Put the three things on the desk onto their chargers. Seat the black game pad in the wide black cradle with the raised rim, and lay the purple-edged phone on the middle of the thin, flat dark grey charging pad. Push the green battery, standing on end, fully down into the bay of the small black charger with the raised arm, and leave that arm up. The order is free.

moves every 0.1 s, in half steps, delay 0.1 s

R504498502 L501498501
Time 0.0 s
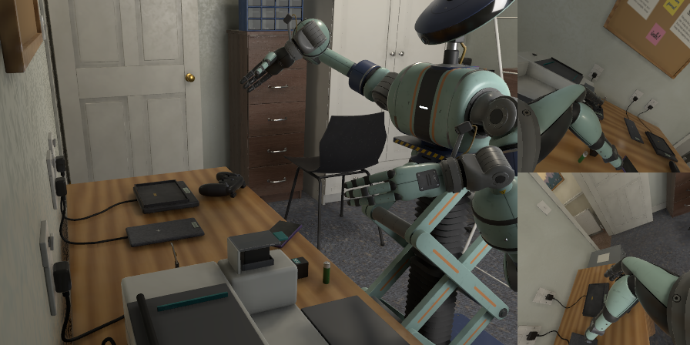C518 R493545610431550448463537585096t515488623i521606624m504606625r487607622e551527692 L555579474440539570577504564096t515512623i521394624m504394625r487393622e648628479

R503498500 L503498500
Ri501500500r500489501
Ri502500500m501500500r500458494
Ri502500500m502500500r502437467
Rm502500500r503451448
Rr502480459
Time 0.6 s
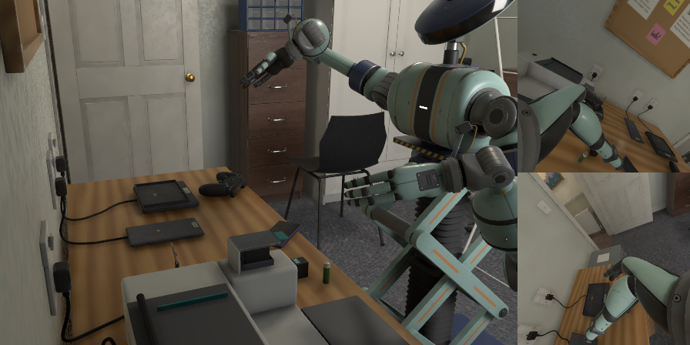C518 R493545610431551448463537585096t515488623i523605624m505606625r489549601e551527692 L555579474440539570577504564096t515512623i521394624m504394625r487393622e648628479

Rr501497481
Rr500499493
Ri500498501r500500495
R506508492500502497500t500504501i500493501m500496500r500501496
R510522476502504493500t500505501m500495500
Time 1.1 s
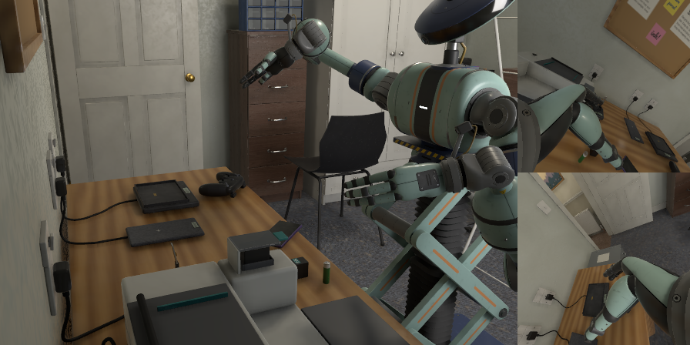C518 R493545610431551449463537585096t515489623i523602625m506605625r490540567e550527691 L555579474440539570577504564096t515512623i521394624m504394625r487393622e648628479

R514536459502506484500t500504501i501495500m500495500
R517546445502510476500t500505501m500495500 L503500500
R518548444502514468500t500506501i500498500m500498500
R517544448502516465500t500515502i499493501m500494500r500500498
R515540452499518465500t499500500i499500500m500499500r500499500
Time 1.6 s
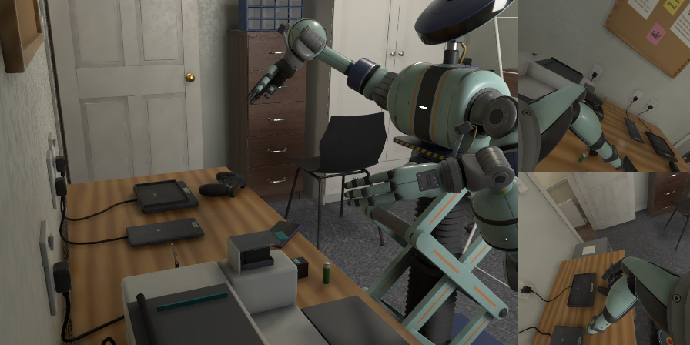C518 R497558597440567457482541589082t515500625i523595626m506598625r490540565e541521675 L555579474440539570577504564096t515512623i521394624m504394625r487393622e648628479

R515538455498520466500t500506500i500497500m500495500r500500499e466492424
R512536458497520467500t500494499i501504500m500501500r500500501e471496429
R512536461495520469500i501503500e479492434
R512536461492520469500e480496439
R512534461491522470500e477508441
